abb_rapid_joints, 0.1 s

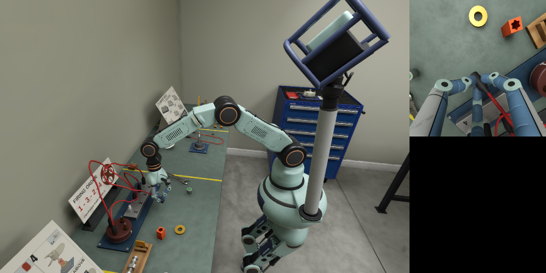R joints -12 43 72 10 63 -13, 557 167 93, -13 16 -98, 94 34 -7, 13, tips 0 -11 145, 14 7 146, -15 8 146. Torso joints 286. Base. Camera 310 907 857, 6 -86 -50, -100 -8 2
MoveAbsJ [-12.0,43.2,72.1,10.0,63.4,-12.8], vmax, fine, tool0;
g_MoveTo 12.8;
Set_thumb [0.0,-10.7,144.8];
Set_index [14.1,6.9,146.4];
Set_middle [-14.9,7.6,146.5];
Set_torso [286.1];
Set_base [0.0,0.0,0.0];

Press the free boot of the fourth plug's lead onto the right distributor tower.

MoveAbsJ [-11.6,40.6,76.0,14.8,55.1,-20.1], vmax, fine, tool0;
g_MoveTo 0.3;
Set_thumb [0.0,-3.7,141.8];
Set_index [-6.9,0.9,135.4];
Set_middle [6.1,0.6,135.5];
Set_base [-0.2,-0.1,0.0];
